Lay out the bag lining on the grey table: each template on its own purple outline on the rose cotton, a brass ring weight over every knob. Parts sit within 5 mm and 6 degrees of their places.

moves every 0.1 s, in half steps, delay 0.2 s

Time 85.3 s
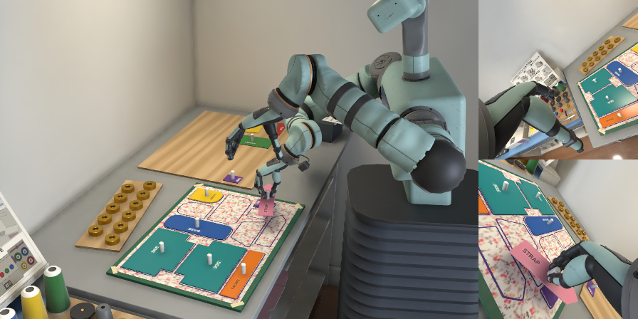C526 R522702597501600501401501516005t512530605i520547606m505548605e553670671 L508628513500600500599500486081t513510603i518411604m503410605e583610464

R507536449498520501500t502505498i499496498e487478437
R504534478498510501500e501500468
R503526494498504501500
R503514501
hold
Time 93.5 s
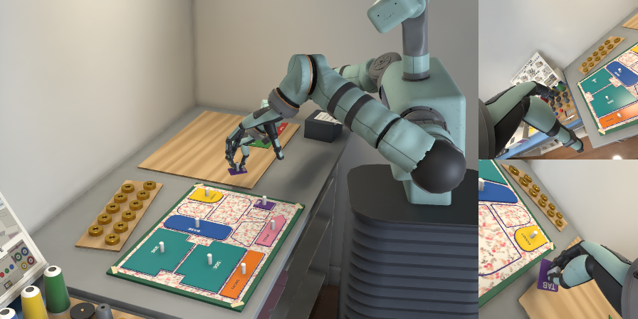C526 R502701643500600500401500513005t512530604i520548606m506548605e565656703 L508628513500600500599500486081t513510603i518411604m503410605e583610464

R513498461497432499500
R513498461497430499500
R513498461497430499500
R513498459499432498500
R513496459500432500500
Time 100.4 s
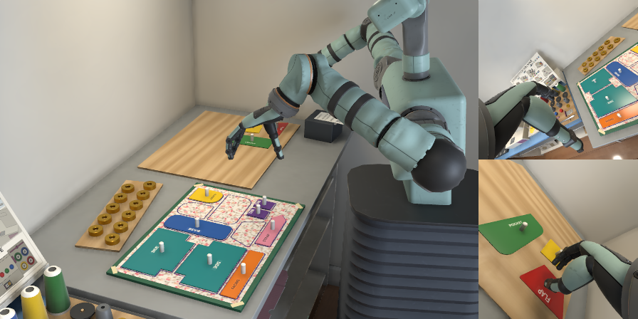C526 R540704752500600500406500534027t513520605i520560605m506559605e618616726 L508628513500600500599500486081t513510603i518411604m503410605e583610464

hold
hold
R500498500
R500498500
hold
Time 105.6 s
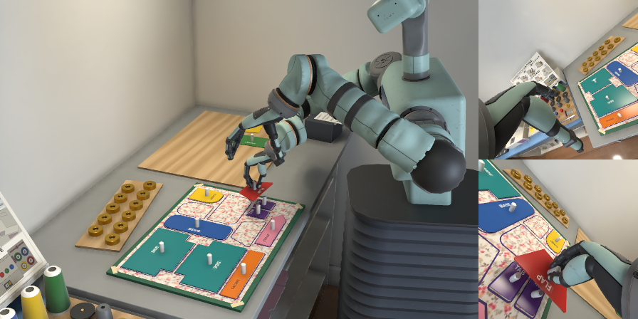C526 R513701610500600500411500546005t513531605i520550605m505548606e551664676 L508628513500600500599500486081t513510603i518411604m503410605e583610464

R479512387
R485528415
R490538447
R494536476
R498530496
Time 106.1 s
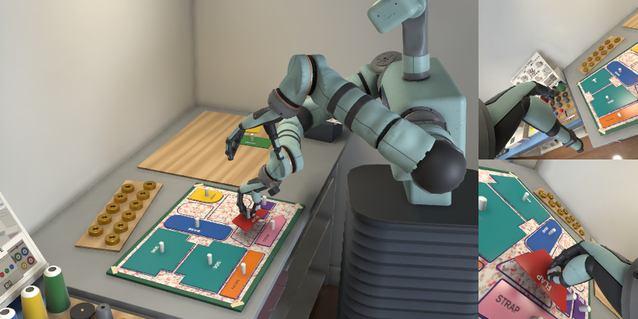C526 R508706580500600501411500546005t513531605i520550605m505548606e546663643 L508628512500600500599500486081t513510603i518411604m503410605e583610464

R500516504
R502502504498502501500
hold
hold
hold
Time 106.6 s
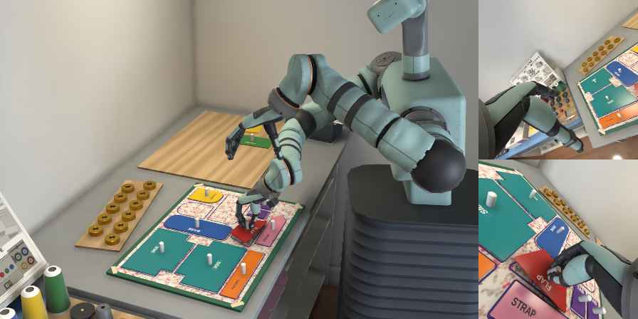C526 R507712578500600500412500547005t513531605i520550605m505548606e548665639 L508628513500600500599500486081t513510603i518411604m503410605e583610464

hold
R502498504
R501498506
hold
R504496503
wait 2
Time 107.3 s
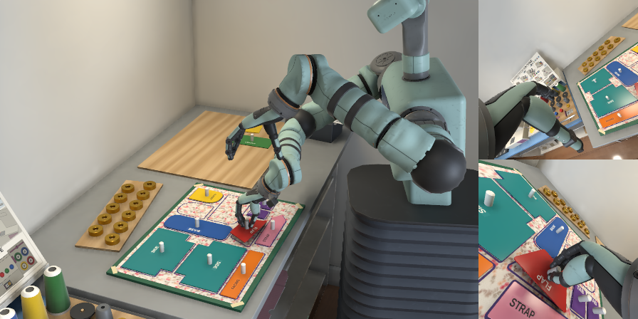C526 R507712578500600500412500547005t513531605i520550605m505548606e548665640 L508628513500600500599500486081t513510603i518411604m503410605e583610464

R503498501502490499500
R503500501502480499500
R504502503500482500500
R502506504500488500500
R501506502500494500500t499504499
R503504501
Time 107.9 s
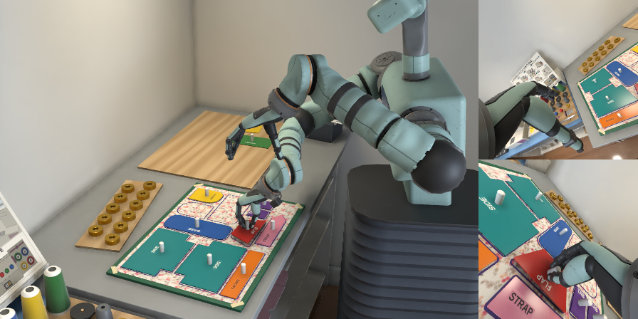C526 R507713578500600501407500538005t513531605i520550605m505548606e548665642 L508628513500600500599500486081t513510603i518411604m503410605e583610464

hold
R503498501
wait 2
R503498501498500501500t500503499i500499500m500499499
R503500501t500499500i500500501m500499500
R502500504498500501500i500501500m500501500
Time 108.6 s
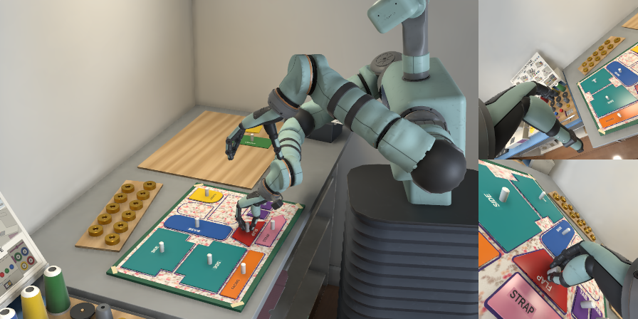C526 R507714578500600501406500535005t513531605i520550605m505548606e548665643 L508628513500600500599500486081t513510603i518411604m503410605e583610464

Rt500498500i500502499m500502500
R503498501t500498500i500503499m500503500
R503494501t500497500i500503500m500504500
R503482501t500491500i500509501m500508500
R502468504t500491500m500509500
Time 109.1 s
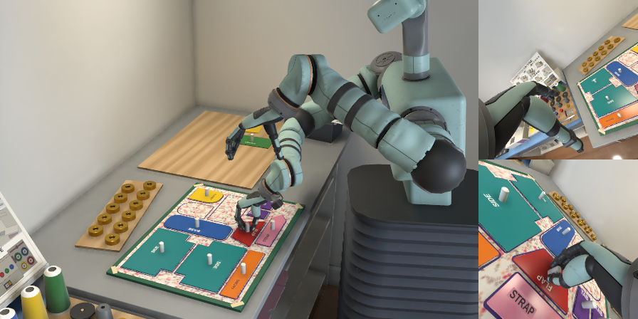C526 R507715579500600500406500535009t512529605i520552605m505550606e548665643 L508628513500600500599500486081t513510603i518411604m503410605e583610464

R503458510i500505500m500506500
R504452520i500501500
R507462548500504500500i500499500e493488542
R509476577500508500500e499494566
R510490605500510500500e509502590
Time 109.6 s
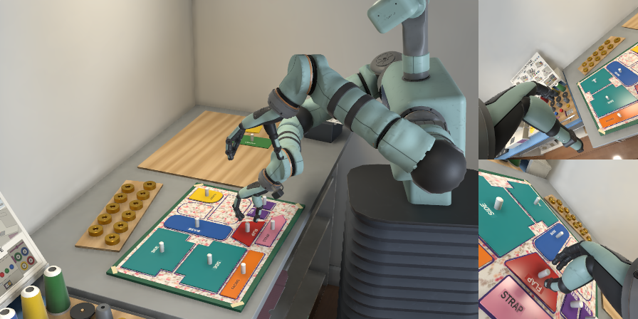C526 R507706580500600499406500535027t512519605i520560605m505559606e546663646 L508628513500600500599500486081t513510603i518411604m503410605e583610464

R513496624500512500500
R515498632502514499500
R515498635502512499500
R515498635502512499500
R515500635502514499500
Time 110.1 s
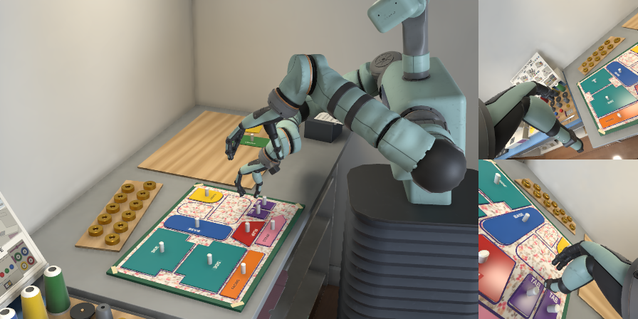C526 R509704609499600499410500544027t512519605i520559605m505559606e549663671 L508628513500600500599500486081t513510603i518411604m503410605e583610464

R515500635502514499500
R514498633502512499500
R514498633500512500500
R514498633500512500500
R514498633502514499500
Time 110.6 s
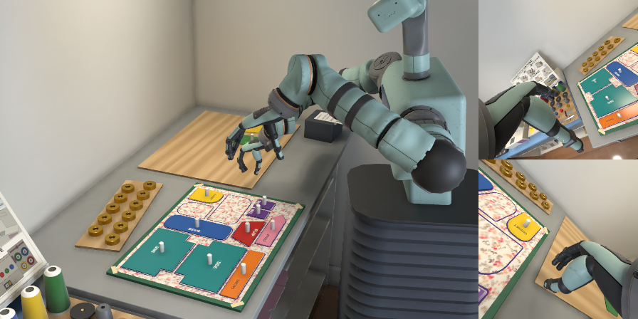C526 R511704645499600499416500554027t512519605i520559605m505559606e564660700 L508628513500600500599500486081t513510603i518411604m503410605e583610463

R515498632502514499500
R515498632500512500500
R515496630500512500500e567450541
R514496630502512499500e560450532
R513498631502512499500e552458522
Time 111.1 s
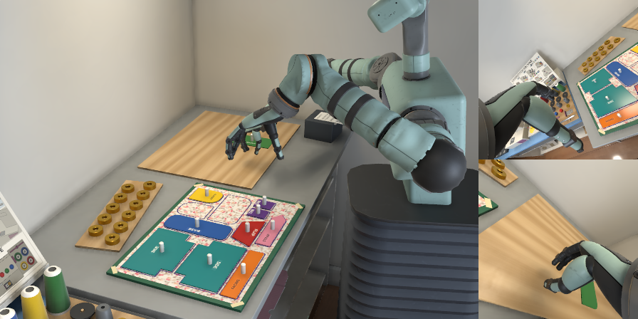C526 R513704682500600499423500563027t512519605i520559605m505559606e585649719 L508628513500600500599500486081t513510603i518411604m503410605e583610463

R513496631501512502500e547462516
R514498630501512502500e538466512
R514496630500512500500
R514496630500514500500
R514496629501514502500
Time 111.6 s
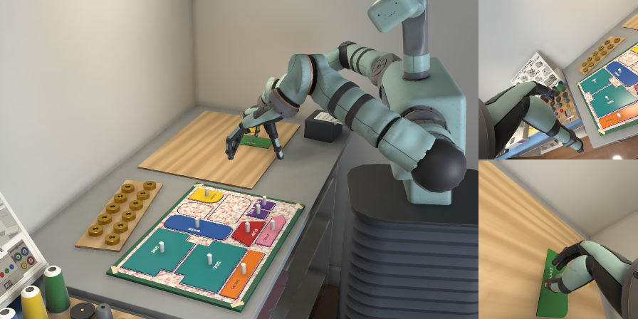C526 R515704718500600499430500572027t512519605i520559605m505559606e599637726 L508628513500600500599500486081t513510603i518411604m503410605e583610463

R513498624503512501500
R512502609503510501500
R511506585500508500500
R506508551500506500500
R503508523
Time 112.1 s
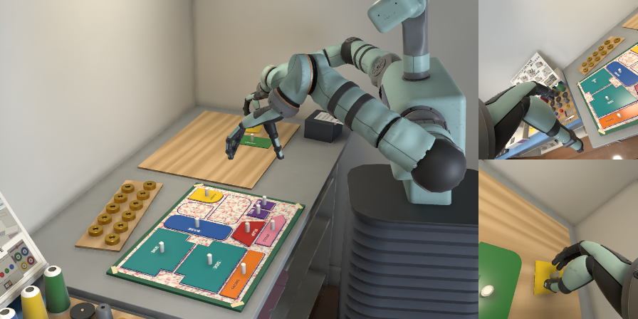C526 R517704752500600499439500579027t512519605i520559605m505559606e602635727 L508628513500600500599500486081t513510603i518411604m503410605e583610464

hold
R502498499
hold
hold
hold
hold
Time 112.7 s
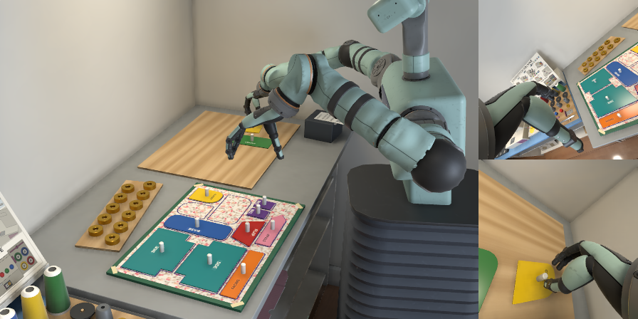C526 R518706760500600499441500581027t512519605i520559605m505559606e601637726 L508628513500600500599500486081t513510603i518411604m503410605e583610464

R500498496
hold
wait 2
R503514496t500508500i500495500m500494500
R504530495502500499500
R503534496i500494500m500494500
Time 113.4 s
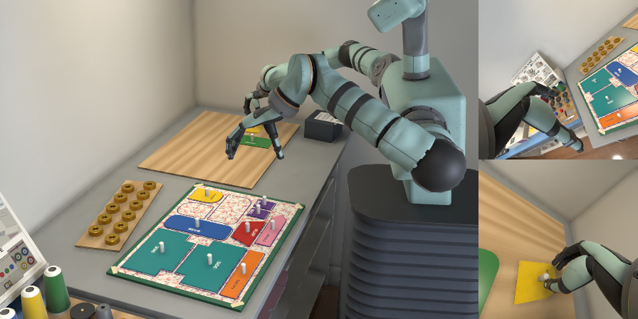C526 R518707759500600499441500581027t512519605i520559605m505559606e601637726 L508628513500600500599500486081t513510603i518411604m503410605e583610464

R502530499t500507500i500494500m500494500
R502518499t500507500i500494500m500494500
Rt500507500i500494500m500494500
Rt500504499i500494499
Rt500505498i500498499
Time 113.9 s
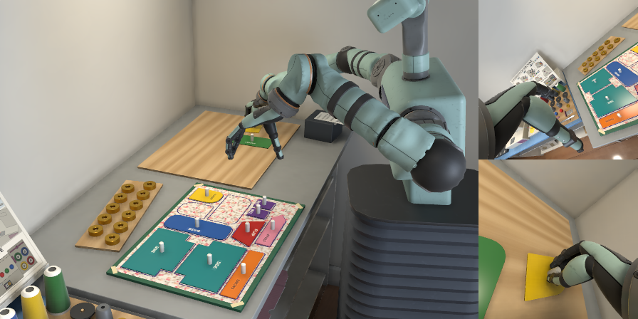C526 R518714759500600500441500581007t512530605i520550606m505549606e600642726 L508628513500600500599500486081t513510603i518411604m503410605e583610464

Rt501508497i499498499m500497498
hold
R502494499
R502480499
R501464497
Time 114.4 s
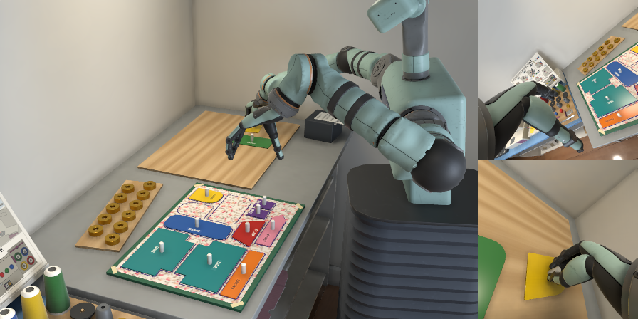C526 R518714759500600500441500581005t513531605i520549606m506549606e600642726 L508628513500600500599500486081t513510603i518411604m503410605e583610464

R500450491501498502500
R497444481500496500500
R487452457500488500500
R475466427500480500500
R466482401500474500500
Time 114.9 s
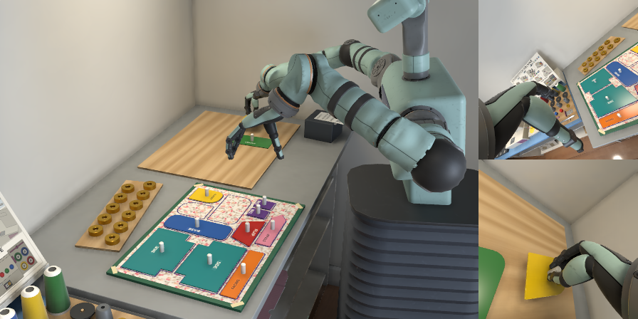C526 R517704756500600501439499579005t513531605i520549606m506549606e602636726 L508628513500600500599500486081t513510603i518411604m503410605e583610464

R460492385498468501500
R459498379498466501500e472512494
R458498377500466500500t500506498
R457496376500466500500
R457498376497466499500
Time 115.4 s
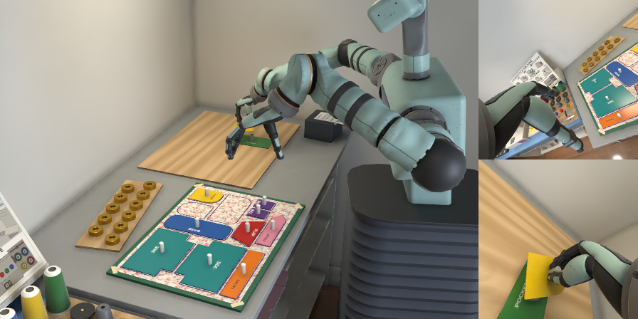C526 R508701727499600501420499559005t513531605i520549606m506549606e599636726 L508628513500600500599500486081t513510603i518411604m503410605e583610464

R458498377497466499500
R458496377498466501500
R458496377500466500500
R458496377500466500500
R458498377498466501500
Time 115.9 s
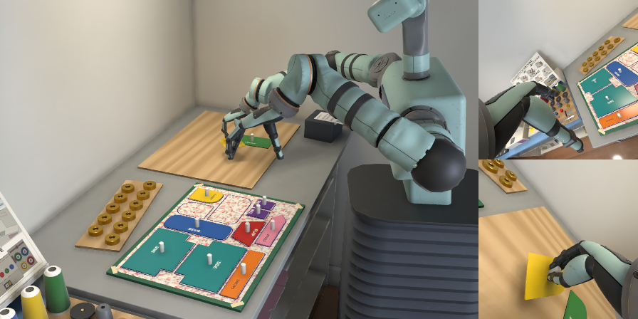C526 R497701692500600500405500531005t513531605i520549606m506549606e586644721 L508628513500600500599500486081t513510603i518411604m503410605e583610464

R458498377498466501500
R458496377498468501500e429518447
R459496379498468501500e430514440
R459496379498466501500e432514432
R458496377499466503500e435512424
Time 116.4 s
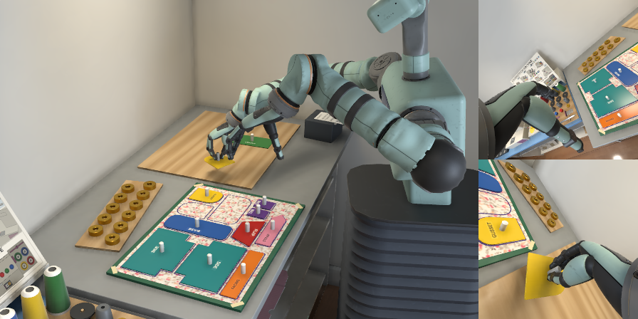C526 R485701658500600500400500500005t513531605i520549606m506549606e568652708 L508628513500600500599500486081t513510603i518411604m503410605e583610463

R458496377501466502500
R459498379500466500500
R462504385498468501500
R464512397498472501500
R473526424498478501500
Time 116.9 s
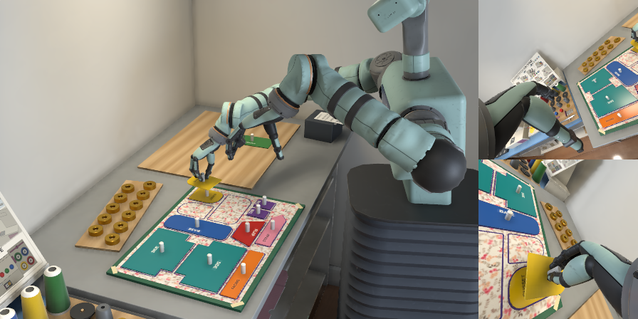C526 R475701624501600500405501468005t513531605i520549606m506549606e551654686 L508628513500600500599500486081t513510603i518411604m503410605e583610463

R484538452499486503500
R494538480499494503500
R501530497
R503514501t500506499m499496498
hold
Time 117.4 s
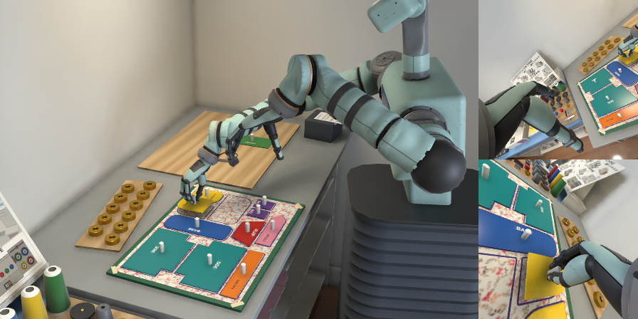C526 R470710608500600500411500454005t513531605i520549606m506549606e546657668 L508628513500600500599500486081t513510603i518411604m503410605e583610463

hold
hold
R502498504
hold
R504498503500498500500
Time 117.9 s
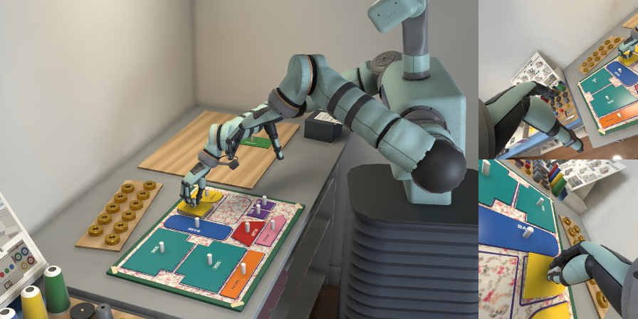C526 R469712608500600500411500454005t513531605i520549606m505549606e546659667 L508628513500600500599500486081t513510603i518411604m503410605e583610463

R504498503500492500500
R503500505500490500500
R503506505500492500500
R504508503
R503506501500498500500
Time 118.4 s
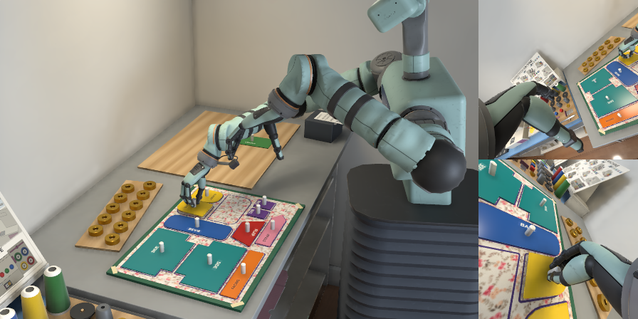C526 R469712609500600500414500450005t513531605i520549606m505549606e546659667 L508628513500600500599500486081t513510603i518411604m503410605e583610463

R503504501
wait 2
R503500501t499504499m500497499
Rt500501500i500499500m500499500
Rt500499500i500501500m500501500
R504500503t500499500i500502500m500501500
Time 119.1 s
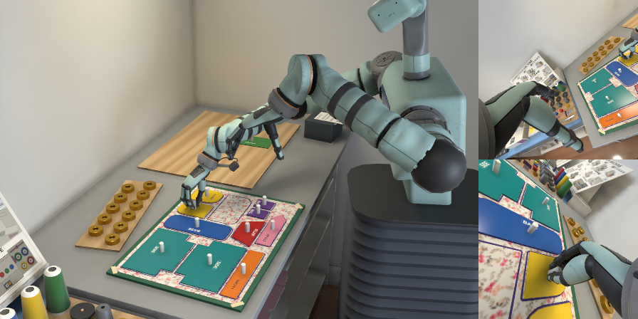C526 R469714609500600500414500448005t512531605i520549606m505549606e546660667 L508628513500600500599500486081t513510603i518411604m503410605e583610463

Rt500498500i500503500m500502500
R503496501t500497500i500503500m500503500
R503484501t500493500i500505500m500506500
R504468503t500490499i500510500m500510500
R506456508i500507500m500507500
R510452519500498500500
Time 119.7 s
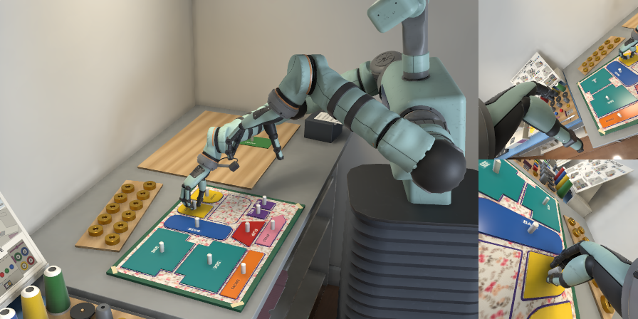C526 R469714609500600500414500448013t512527606i520553606m505553606e546659667 L508628513500600500599500486081t513510603i518411604m503410605e583610463

R522462545500496500500t501498500
R533476575499492498500
R545488603497490499500i500499500e541494594
R552494620498488501500
R556498627500488500500
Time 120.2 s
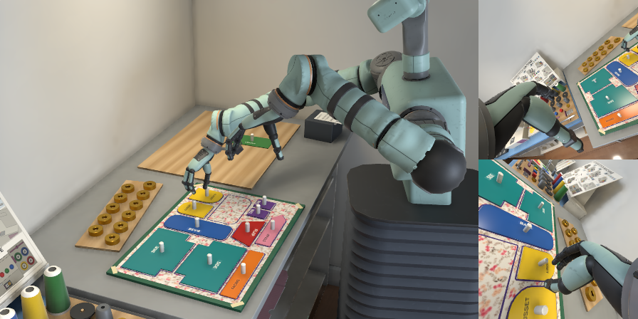C526 R474704621500600500417500445028t513519605i520560606m505560606e551656685 L508628513500600500599500486081t513510603i518411604m503410605e583610463

R558498628501488497500
R558498628501486497500
R557498628499486498500
R557498628500488500500
R556498628500488500500
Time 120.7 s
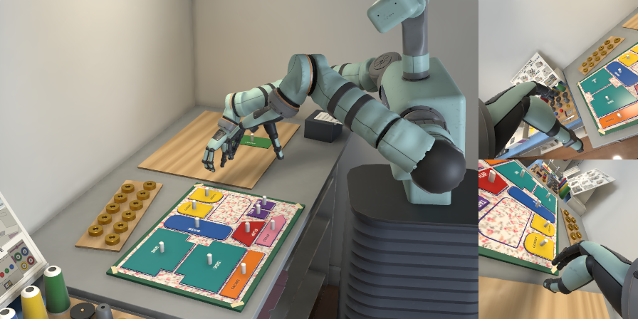C526 R487704652500600500423500436028t513519605i520559606m505560606e566653706 L508628513500600500599500486081t513510603i518411604m503410605e583610463

R556498631499488498500
R557498628499488498500
R556498627502488499500
R556498627502488499500
R555498625500488500500
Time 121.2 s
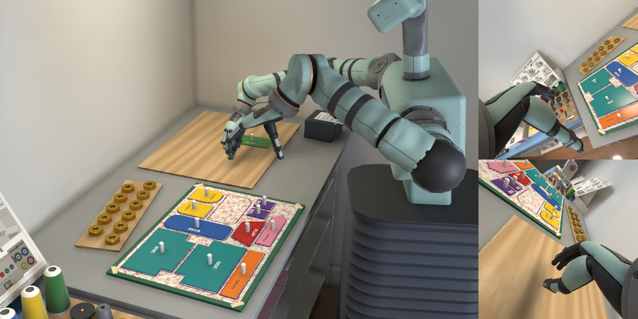C526 R502704691500600499432499427028t513519605i520559606m505560606e589649721 L508628513500600500599500486081t513510603i518411604m503410605e583610463

R555500620500488500500
R546504605502488499500
R537506582502492499500
R524508550502496499500
R512508523502498499500
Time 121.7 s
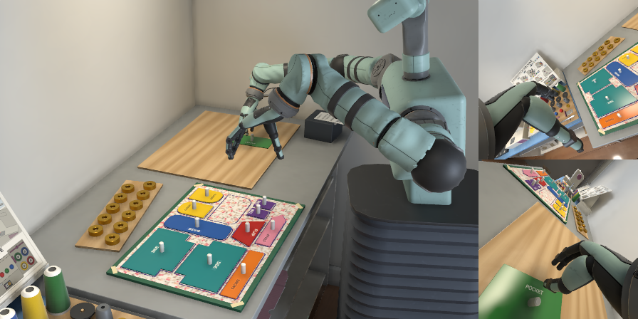C526 R513704721499600499440499420028t513519605i520559606m505560606e594648723 L508628513500600500599500486081t513510603i518411604m503410605e583610463

R506502506
R503498501
hold
hold
R501514497t500507500i500494500m501494500
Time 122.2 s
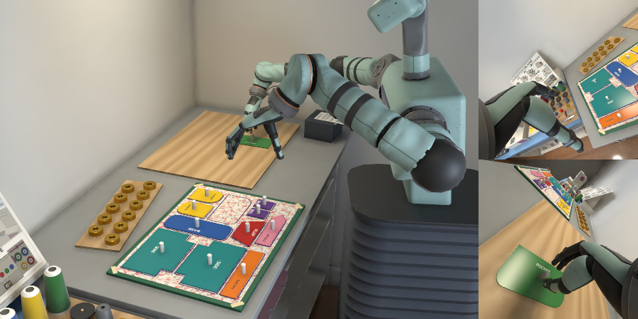C526 R516706728500600500441500419028t513519605i520559606m505560606e594649723 L508628513500600500599500486081t513510603i518411604m503410605e583610464

R500532496502500499500
R500536496i500493499m500494499
R501530497t500506499i500493499m500494499
R503516496t500506500i500494500m500494500
Rm500495500
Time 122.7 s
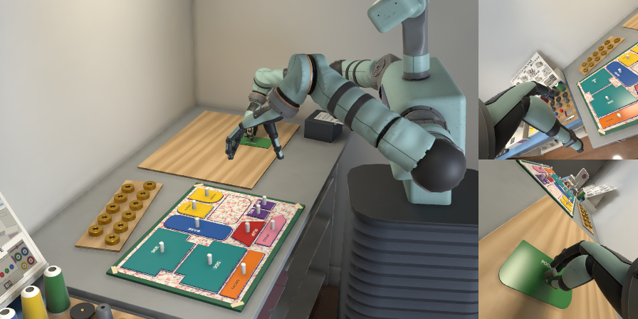C526 R516713728500600500441500419015t513525605i520552605m505553605e592652721 L508628513500600500599500486081t513510603i518411604m503410605e583610464

R502496499i500495500m500495500
Rt500499500i500499500m500494500
Rt500505498i499498499m500498499
Rt500507498i499498499
R502494499t500508498
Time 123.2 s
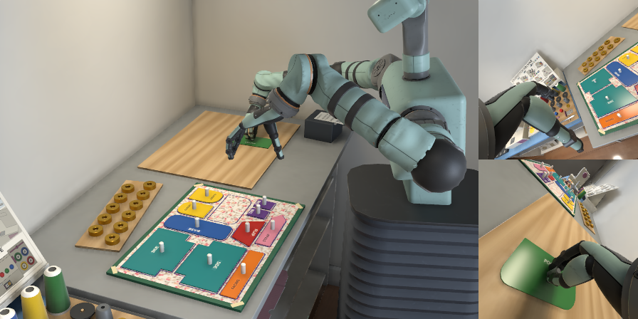C526 R516714728500600500441501419006t513528605i520547606m506547606e592654721 L508628513500600500599500486081t513510603i518411604m503410605e583610464

R502482499t500506498
R502466499e504478507
R501450493498502501500
R499442480498508501500
R493450452500518500500
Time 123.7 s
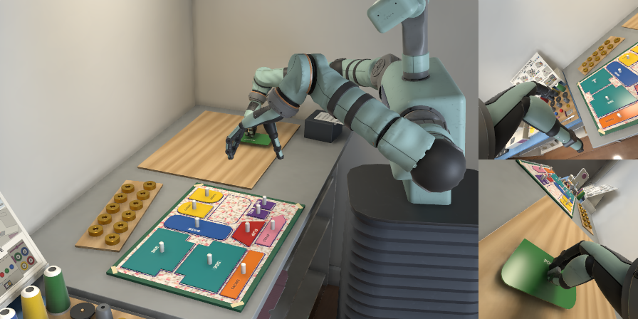C526 R516710728500600500441500419005t513530604i520548606m506548606e593651722 L508628513500600500599500486081t513510603i518411604m503410605e583610464

R488468421500530500500
R480484393500542500500
R476492373500548500500
R474496365498550501500
R474498360498552501500
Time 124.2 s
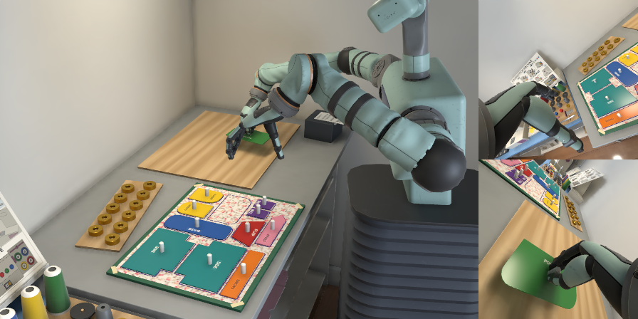C526 R512701704501600501419502441005t513530604i520548606m506548606e600641726 L508628513500600500599500486081t513510603i518411604m503410605e583610464

R475498359498552501500
R475496362497552504500
R472494366499554503500
R471494364499556503500
R472494366499554503500
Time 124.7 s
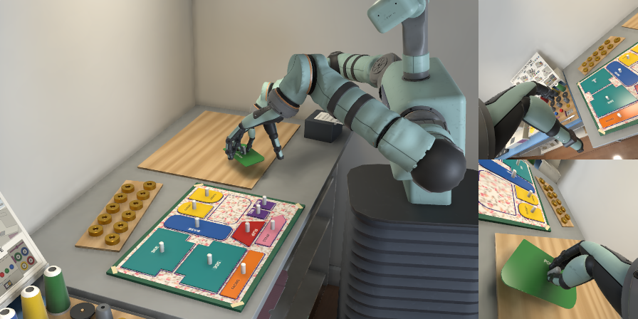C526 R507702670501600501402501481005t513530604i520548606m506548606e589645722 L508628513500600500599500486081t513510603i518411604m503410605e583610464

R474496365498554501500t501505499m499497498
R475496366500554500500
R476498368500554500500
R476504373501550502500
R480512384501544502500
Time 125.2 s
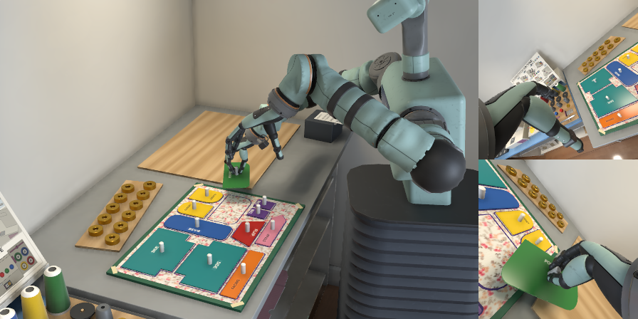C526 R500701633500600500405500532005t513530605i520548606m505548605e561661695 L508628513500600500599500486081t513510603i518411604m503410605e583610464

R486528414500534500500
R493540447498524501500e486510426
R497538477498512501500
R500528496
R504516503
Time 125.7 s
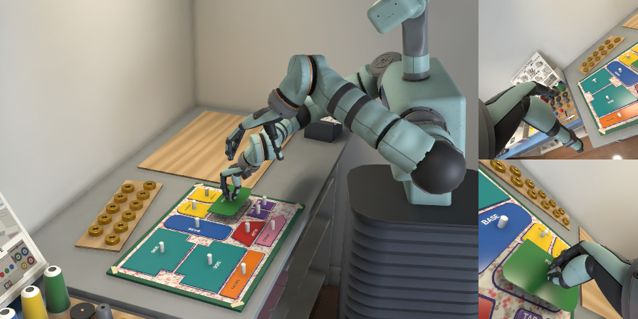C526 R496708608500600500420500560005t513530605i520548606m505548605e549667662 L508628513500600500599500486081t513510603i518411604m503410605e583610464

hold
hold
hold
hold
hold
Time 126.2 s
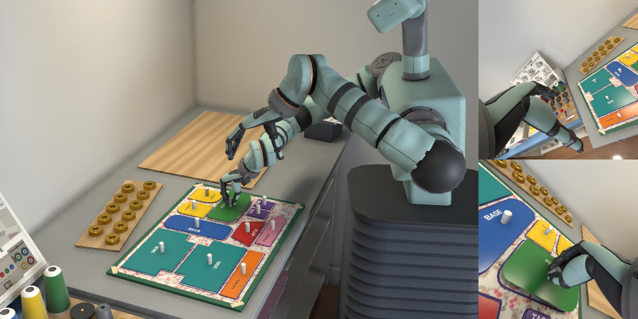C526 R496712608500600500420500561005t513530605i520548606m505548605e549668661 L508628513500600500599500486081t513510603i518411604m503410605e583610464

R503496505i499497499m500498500
hold
hold
hold
R504498500500496500500
R504500498501490502500
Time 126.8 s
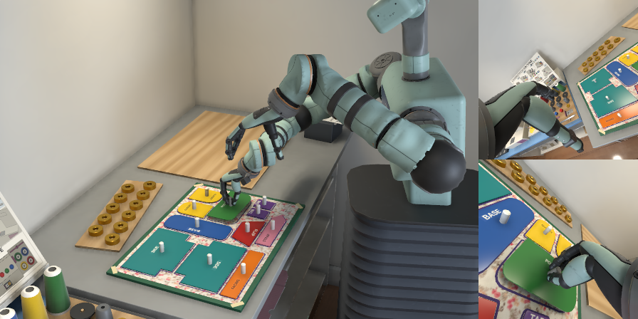C526 R496712609500600500420500561005t513530605i520548606m505548606e549668661 L508628513500600500599500486081t513510603i518411604m503410605e583610464

R504504500501490502500
R503506501500494500500
R503508501
R503506501
hold
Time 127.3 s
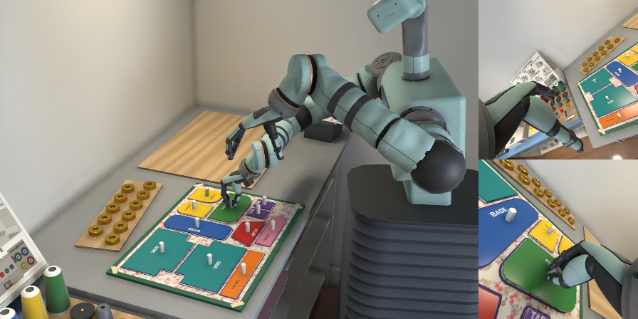C526 R496713608500600500417500556005t513530605i520548606m505548606e549668662 L508628513500600500599500486081t513510603i518411604m503410605e583610464

hold
R503500501t500503499m500499499 L504494516500496500500
Rt500501500i500499500 L505490531500494500500
R502500504t500499500i500501500m500501500 L509486547498490501500
Rt500498500i500502500m500501500 L514484561498486501500
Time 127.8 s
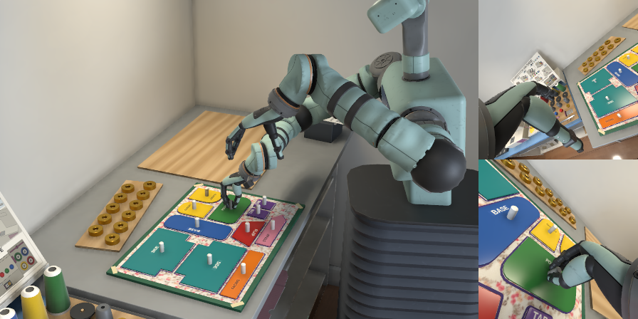C526 R496714608500600500417500556005t513530605i520547606m505548605e550668662 L508628514500600501599500488081t513510603i518411604m503410605e583609464

Rt500498500i500503500m500502501 L517484563500484500500
R503494501t500498500i500503500m500503500 L520482559501484502500
R503466501t500495500i500506500m500506500 L520484546501488502500
R503432501t500492500i500509500m500509500 L518490529502492499500
R503394501e480458506 L512494514
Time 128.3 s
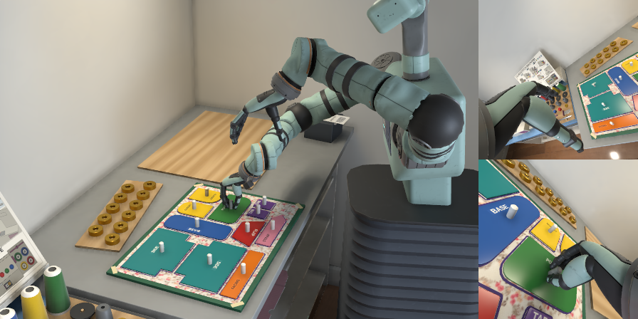C526 R496715608500600500417500556010t513527605i520550606m505550606e550669662 L510625529500600499600500501081t513510603i518411604m503410605e582591473

R502366499e471438504
R502360499500498500500e463406508
R502372499e460372514
R503410501e474392511
R504450503e488438504
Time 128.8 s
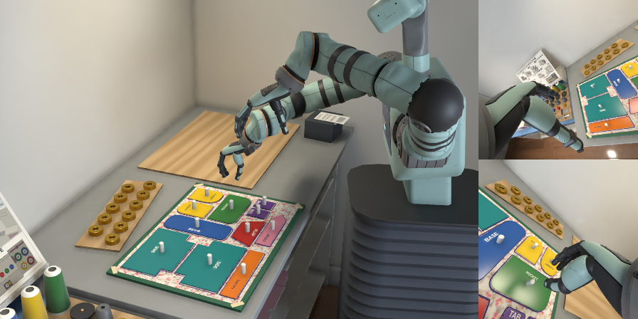C526 R496686608499600500416500555026t513520605i520559606m505559606e543654664 L512624532500600500600500504081t513510603i518411604m503410605e583587476

R504476503e496468502
Re498482501
hold
Re498490501
hold
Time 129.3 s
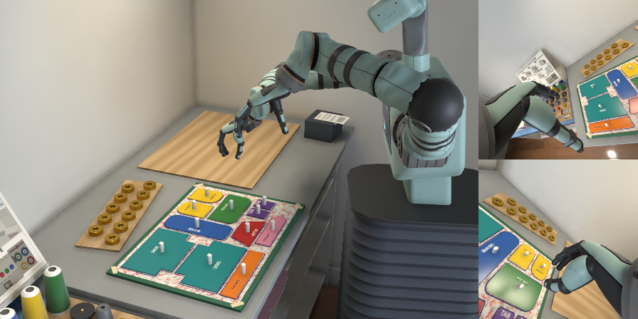C526 R496674608500600500416500555027t513520605i520559606m505559606e540637666 L512624533500600500600500504081t513510603i518411604m503410605e583587476

hold
hold
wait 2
L505492504
L506492503
hold
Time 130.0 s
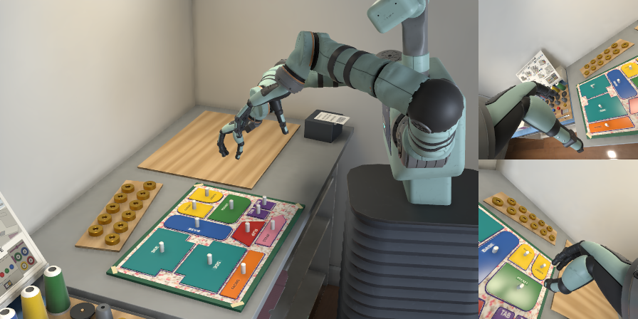C526 R496674608500600500416500555027t513520605i520559606m505559606e540635666 L512624533500600500600500504081t513510603i518411604m503410605e583587476

hold
hold
B501503503
B505511511
B510522522
